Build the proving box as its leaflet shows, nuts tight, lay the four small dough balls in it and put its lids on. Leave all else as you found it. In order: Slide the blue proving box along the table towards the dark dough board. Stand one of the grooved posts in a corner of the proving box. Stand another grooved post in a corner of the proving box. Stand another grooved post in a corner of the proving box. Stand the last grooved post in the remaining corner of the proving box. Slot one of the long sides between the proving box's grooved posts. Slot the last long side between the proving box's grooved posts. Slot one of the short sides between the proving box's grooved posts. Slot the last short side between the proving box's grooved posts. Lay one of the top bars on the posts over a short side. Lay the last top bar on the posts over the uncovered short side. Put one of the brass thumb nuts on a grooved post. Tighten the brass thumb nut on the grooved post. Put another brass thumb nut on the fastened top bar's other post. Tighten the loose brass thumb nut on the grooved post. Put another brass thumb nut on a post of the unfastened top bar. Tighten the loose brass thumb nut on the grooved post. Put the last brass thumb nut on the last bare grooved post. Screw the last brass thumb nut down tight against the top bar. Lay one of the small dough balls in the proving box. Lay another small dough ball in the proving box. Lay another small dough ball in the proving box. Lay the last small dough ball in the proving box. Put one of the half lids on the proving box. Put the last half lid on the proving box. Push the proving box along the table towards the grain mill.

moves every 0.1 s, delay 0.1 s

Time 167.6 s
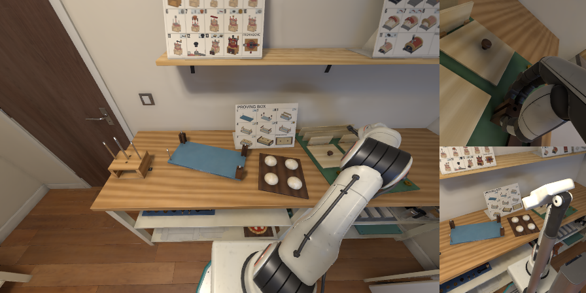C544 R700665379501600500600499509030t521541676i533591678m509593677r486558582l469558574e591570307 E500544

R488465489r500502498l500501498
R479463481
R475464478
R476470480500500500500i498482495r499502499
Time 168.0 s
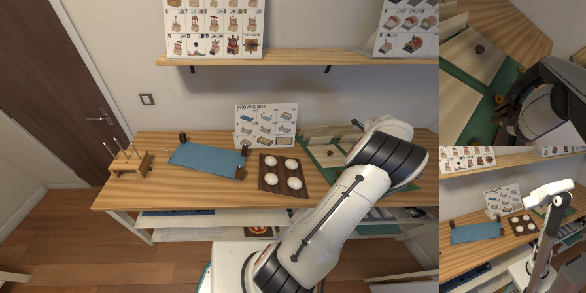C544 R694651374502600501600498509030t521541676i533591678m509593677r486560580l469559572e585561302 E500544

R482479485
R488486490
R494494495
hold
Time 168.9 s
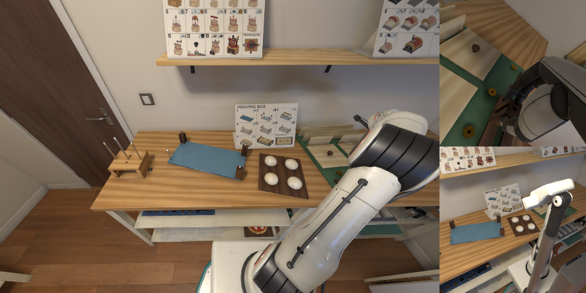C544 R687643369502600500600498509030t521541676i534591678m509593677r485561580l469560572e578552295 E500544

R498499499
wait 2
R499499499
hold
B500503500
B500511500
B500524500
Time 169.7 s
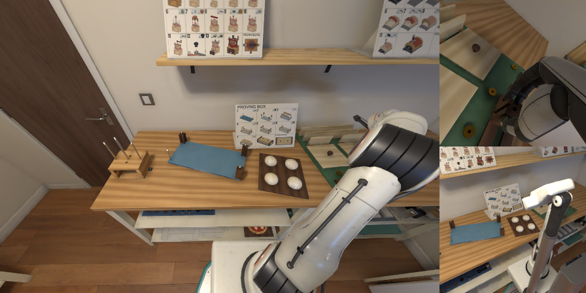C544 R687643369502600500600498509030t521541676i534591678m509593677r485561580l469560572e577552295 E500544

B499536500
B499546500
B499555501
B499560501
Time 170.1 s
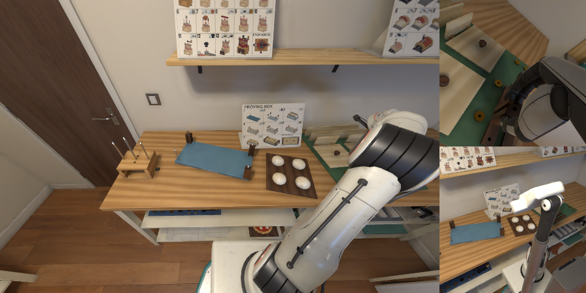C544 R687643369501600500600499509030t521541676i534591678m509593677r485561580l469560572e577552295 E500544

B498564500
B498565500
B499563501
B499559501
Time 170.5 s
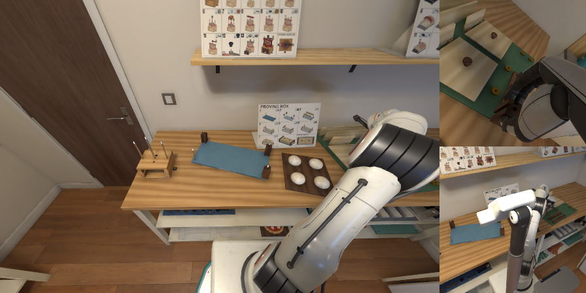C544 R687643369502600500600498509030t521541676i534591678m509593677r485561580l469560572e578552295 E500544

B499552500
B499543500
B499533500
B500520500
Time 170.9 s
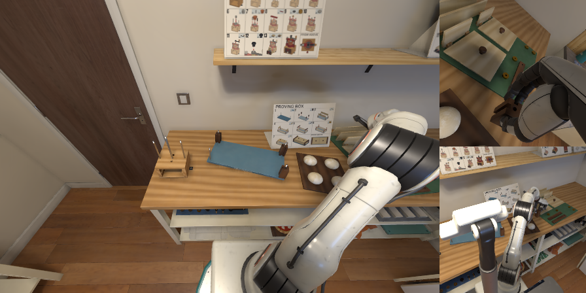C544 R688643369502600500600498509030t521541676i534591678m509593677r485561580l469560572e578552295 E500544

hold
hold
hold
hold
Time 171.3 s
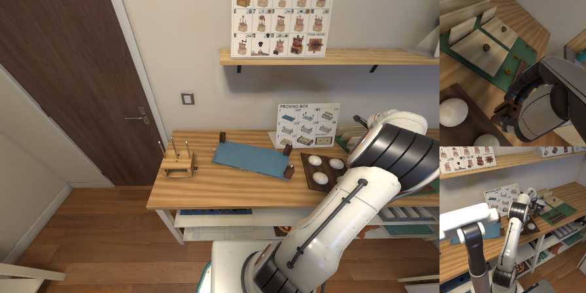C544 R687643369502600500600498509030t521541676i534591678m509593677r485561580l469560572e578552295 E500544

hold
hold
hold
R487498501500501500500
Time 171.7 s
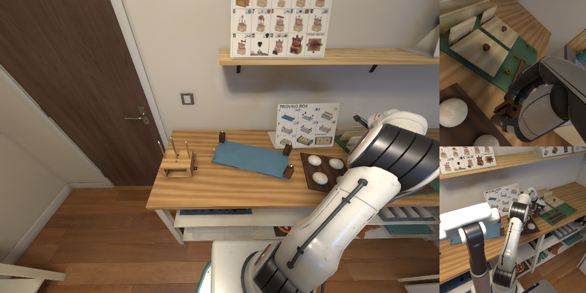C544 R687643369502600500600498509030t521541676i534591678m509593677r485561580l469560572e578552295 E500544

R472497504500502500500
R455494507500502500500
R443494509500503500500
R435494510500504500500
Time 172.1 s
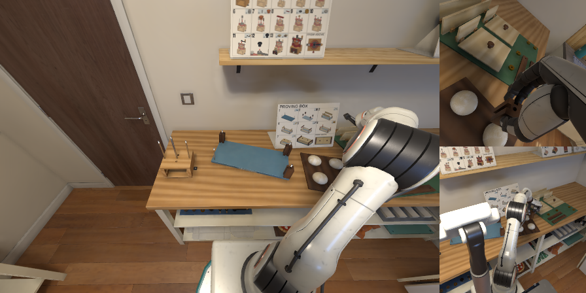C544 R674642371502600501600498506030t521541676i534591678m509593677r485561580l469560572e572548294 E500544

R431494511499504501500
R431494512499504501500
R431495512499504501500
R430495511499504502500
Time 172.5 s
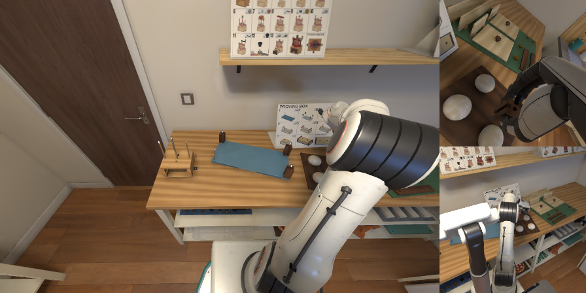C544 R645640377503600501600497500030t521541676i534591678m509593677r485561580l469560572e558541290 E500544

R431494511499504502500
R430494511499504502500
R431495511499504502500
R432495512499504502500
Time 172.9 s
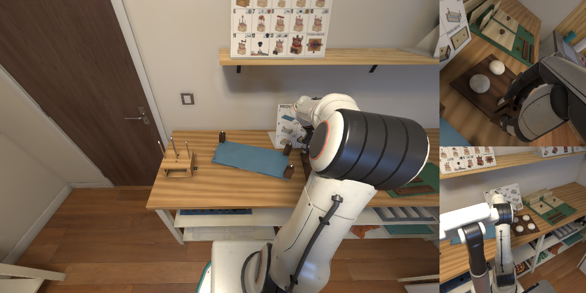C544 R616638382503600501600497493030t521541676i534591678m509593677r485561580l469560572e548539288 E500544

R432495512499504502500
R431495512499504502500
R430495512499504502500
R430495512499504503500
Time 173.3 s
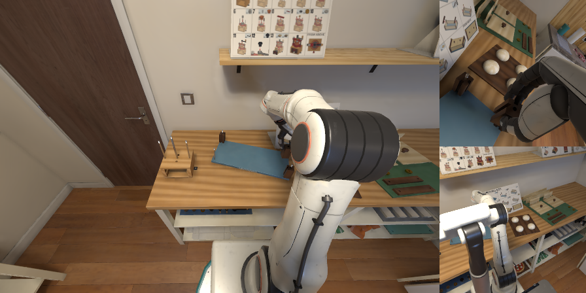C544 R586635388504600500599496487030t521541676i534591678m509593677r485561580l469560572e541539289 E500544

R431495511499504503500
R431495511499504502500
R431495512500504502500
R431495512500504502500
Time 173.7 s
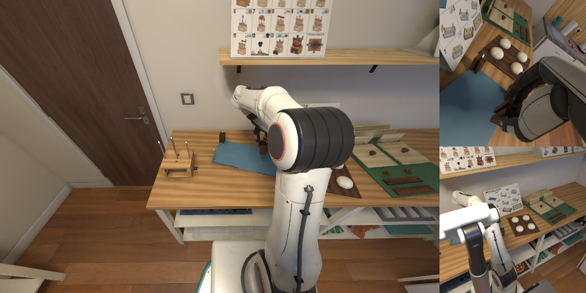C544 R557633394503600499598497480030t521541676i534591678m509593677r485561580l469560572e534541296 E500544

R432495511499504502500
R431495511499504502500
R431496511500504502500
R431495512500504502500
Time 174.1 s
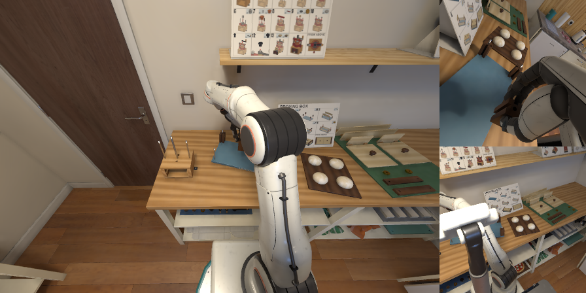C544 R527631399503600499596497474030t521541676i534591678m509593677r485561580l469560572e524547305 E500544

R432496511500503502500
R436499510500503502500
R443503509500503502500
R463511506
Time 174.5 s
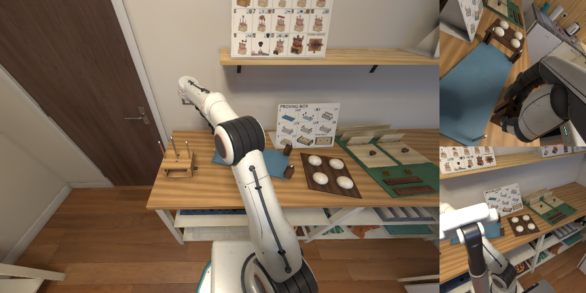C544 R500630404503600499595497468030t521541676i534591678m509593677r485561580l469560572e511559316 E500544

R483516503500501502500
R496511501
R500503500
hold
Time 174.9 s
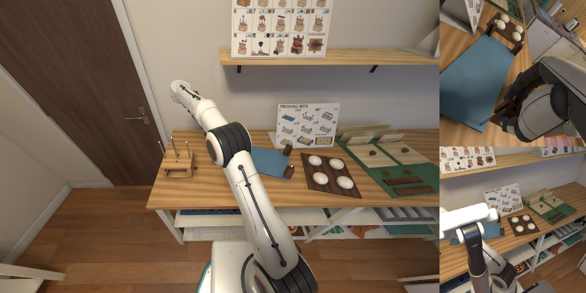C544 R492635406502600498594498467030t521541676i534591678m509593677r485561580l469560572e505567321 E500544

hold
hold
hold
R503499499
hold
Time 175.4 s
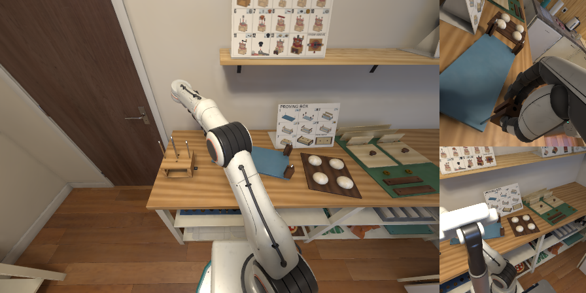C544 R492635406501600499594498467030t521541676i534591678m509593677r485561580l469560572e505567321 E500544

hold
hold
R503501501
R504504502501501501500
R503506502
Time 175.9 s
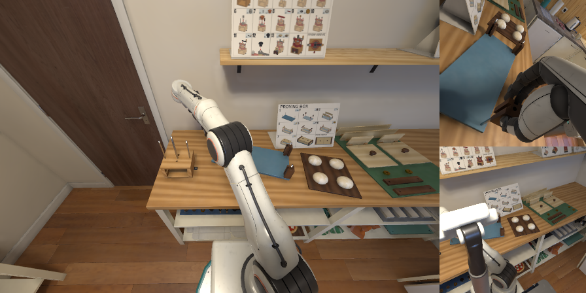C544 R493636407501600499594498467030t521541676i534591678m509593677r485561580l469560572e506567321 E500544

R502505500501500500500
R502505500
R501505499
R501504499
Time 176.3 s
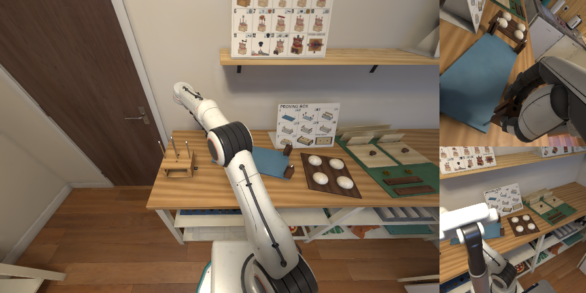C544 R493638407501600500594499466030t521541676i534591678m509593677r485561580l469560572e506567321 E500544

Rt502533489m499485495
hold
hold
R501509498
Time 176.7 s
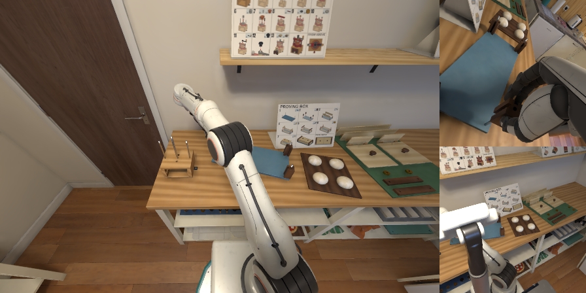C544 R493640407501600500594499466030t521541676i534591678m508593678r485561580l469560572e506567321 E500544

R501520498
R500530499
R500535499
R500535498
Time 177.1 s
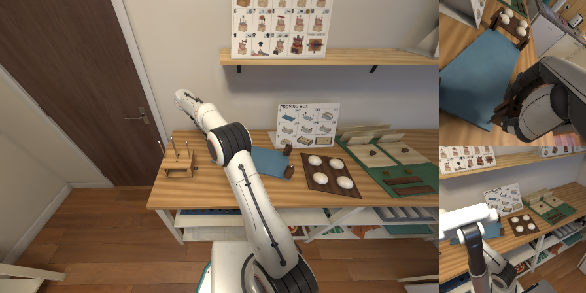C544 R493648407501600500594499466030t520541676i534591678m508593678r485561580l469560572e505568322 E500544

R500530498
R500523498
R500515498t502525493i498486496m500488496
R500506498t500508498i499495499m500496499
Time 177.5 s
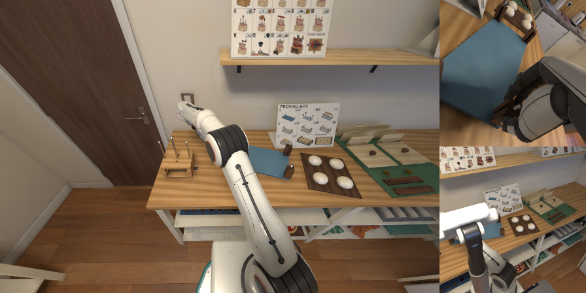C544 R493662407501600500594499466030t521541676i534591678m508593678r485561580l469560572e504571324 E500544

R500501498t500499500i500501500m500501500
Rt500499500i500501500
Rt500498500i500502500m500502500
Rt500498500i500502500m500502500
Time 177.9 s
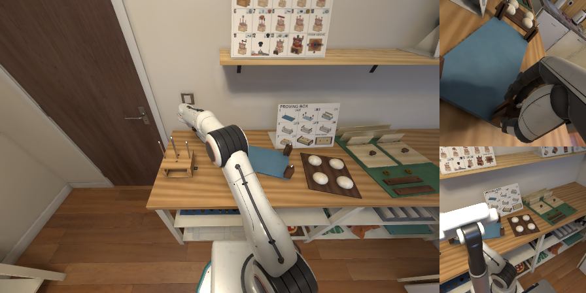C544 R493664407501600500594499466034t521539677i534593679m508595678r485561580l469560572e504572324 E500544

Rt500495500i500506500m500505500r500499502l500499502
Rt500493500i500508499m500507499r500500505
Ri500505499m500505499r500497508l501497507
Rm500501500r500499504l501499504
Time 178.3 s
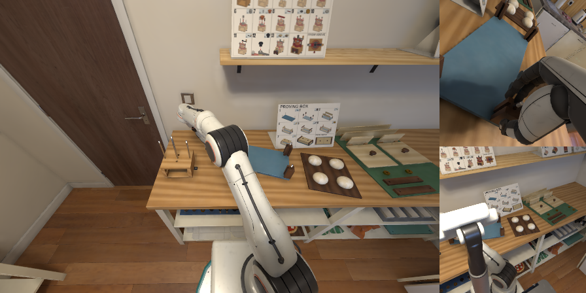C544 R493664407501600500594499466045t521534677i534600678m508600678r485561582l468559574e504572324 E500544

Rt501500500r501496506l501498507
Rr501497505l501499506
hold
Rr500500503
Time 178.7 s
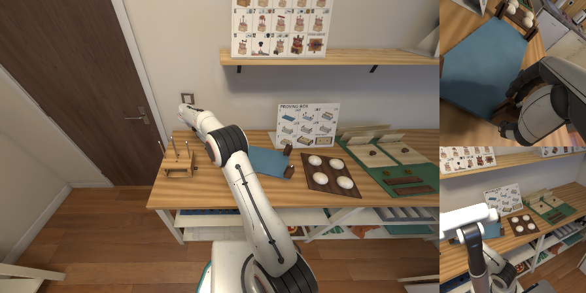C544 R493664407501600500594499466048t521532677i534601678m508601678r486556590l469556582e504572324 E500544

Rl501500501
R501497499r499501502
R501486499
R501472499
R501460499
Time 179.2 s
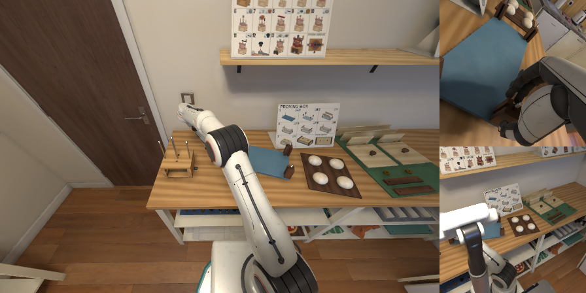C544 R493662407501600500594499466048t521532677i534601678m508601678r486557594l470556584e504571324 E500544

R501457499
R501465499
R501475499
R501488499
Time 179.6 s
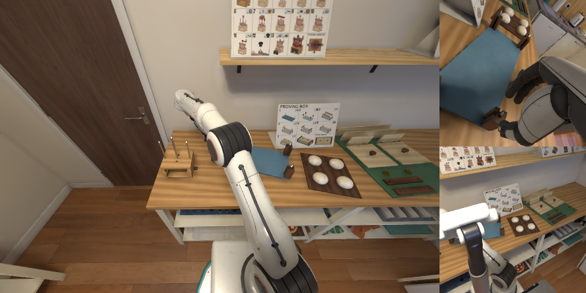C544 R493645407500600500594500466048t521532677i534601678m508601678r486557594l470556584e506567321 E500544

hold
R501500499
hold
hold
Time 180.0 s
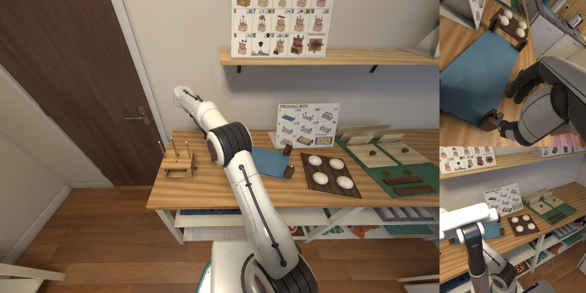C544 R493642407501600500594499466048t521532677i534601678m508601678r486557594l470556584e506567321 E500544

B500496500
B500489500
B501481500
B501473500
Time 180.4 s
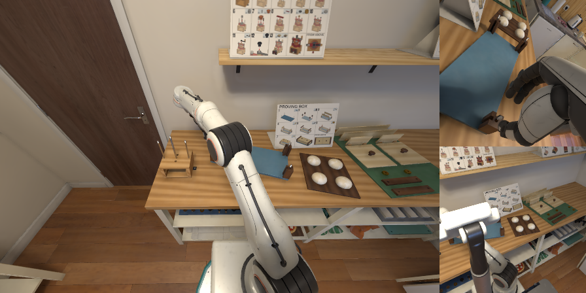C544 R493642407501600500594499466048t521532677i534601678m508601678r486557594l470556584e505567321 E500544

B501466500
B501459500
B501453500
B501448500
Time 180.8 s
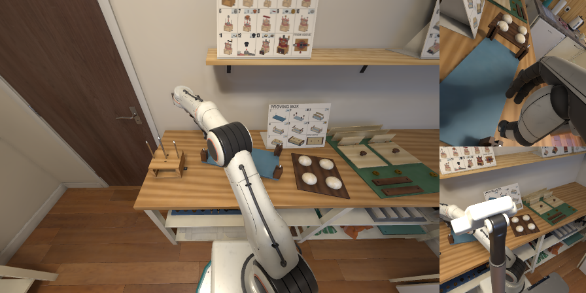C544 R493642407501600500594499466048t521532677i534601678m508601678r486557594l470556584e503567321 E500544

B501443500
B501439500
B501434500
B502431500
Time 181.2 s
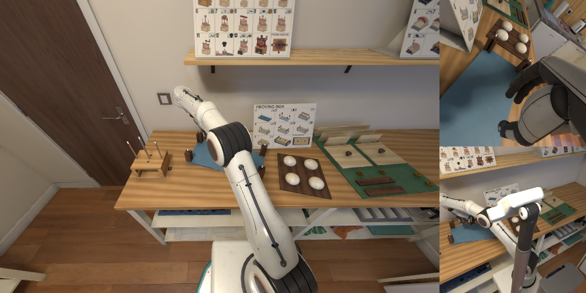C544 R493642407501600500594499466048t521532677i534601678m508601678r486557594l470556584e502567321 E500544

B502429500
B502429500
B502428500
B502430500
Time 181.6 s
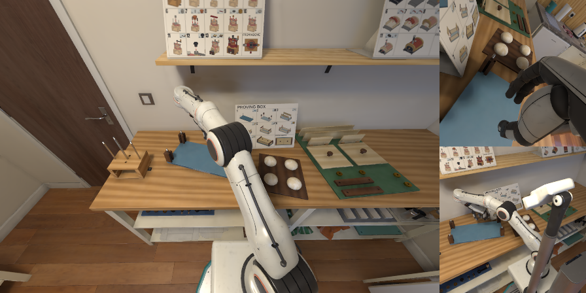C544 R493642407501600500594499466048t521532677i534601678m508601678r486557594l470556584e502567321 E500544

B501431500
B501432500
B502435500
B502440500
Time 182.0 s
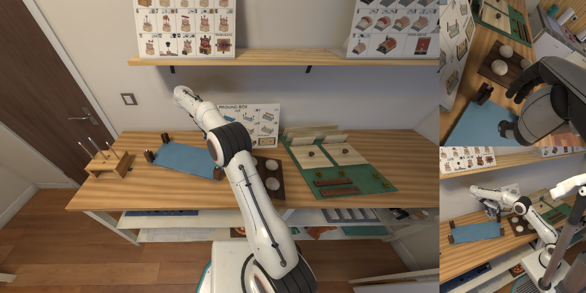C544 R493642407501600500594499466048t521532677i534601678m508601678r486557594l470556584e506567321 E500544

B501445501
B501450501
B501457500
B501463500
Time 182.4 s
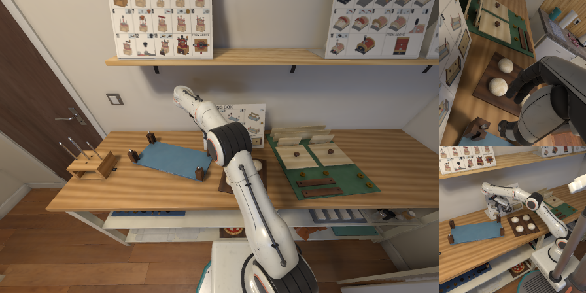C544 R493642407501600500594499466048t521532677i534601678m508601678r486557594l470556584e503567321 E500544

B501470500
B500477500
B500485500
B500492500
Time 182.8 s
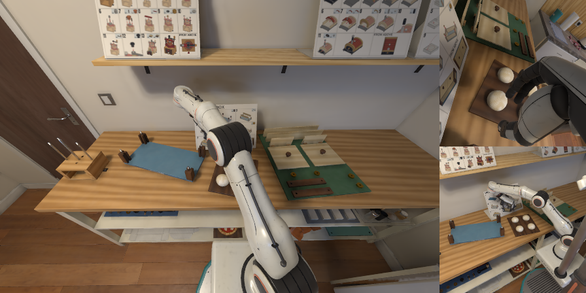C544 R493642407501600500594499466048t521532677i534601678m508601678r486557594l470556584e504567321 E500544

hold
hold
hold
hold
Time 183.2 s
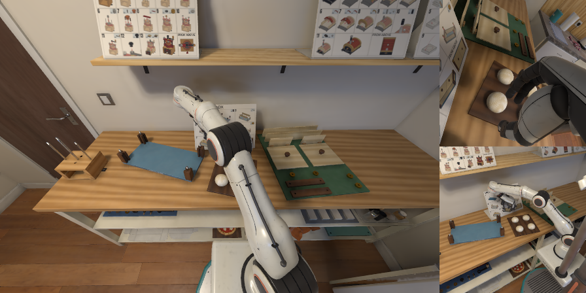C544 R493642407501600500594499466048t521532677i534601678m508601678r486557594l470556584e506567321 E500544

R513500503500495500500t500501500m501499500
R526500507501490499500t500507500i500494500m501493500
R541500512501485499500t500511500i500489500m500489500
R552500515502480498500t500507499i499497500m500496499r500500499l500500499
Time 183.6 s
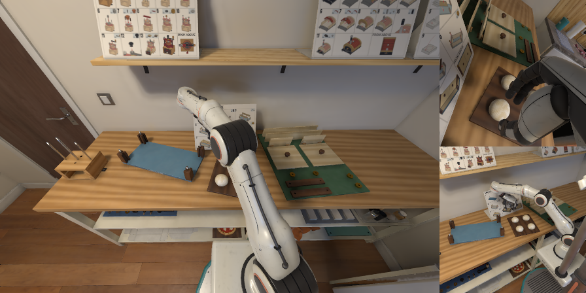C544 R500643409502600500597498476040t522536677i534598678m509597678r486557594l470556584e508564320 E500544

R561501519502476498500t499500500i500499500m500499500r501500500l500500501
R564501520502474498500t500502500i500497500m500498500
R565502520503474498500t501510498i500493499m500493499r500501499l500500499
R565502519504474497500t500501500i500499500m500498500r499500500l501500500
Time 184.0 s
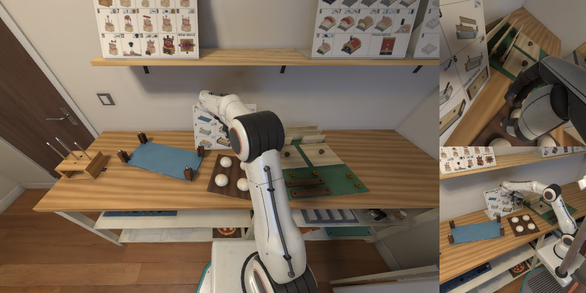C544 R526644418503600502599496512030t521541676i534592678m509592678r486557594l470556585e519554313 E500544

R566501520504474497500t500502500i500499500m500499500
R565501520503474497500t501510497i499494499m499495498r500500497l500500498
R566502520503474497500t500501500i500499500m500499500r500501500l500499500
R566502520504474497500t499496502m500502501r500500501l500500501
